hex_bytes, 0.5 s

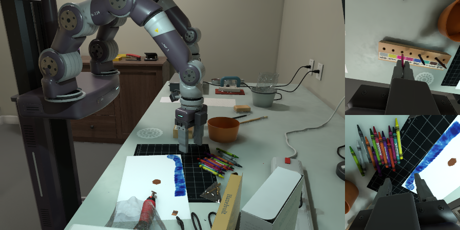R 54 378 777, 0 100 2, -69 2 -72, 58. L 76 303 1141, 0 100 0, -13 0 -99, 7. Base. Camera 442, 0 34 94, 100 1 0

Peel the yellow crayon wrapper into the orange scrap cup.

8208038017CF81F87E5A5800800800800800800F4E800800800
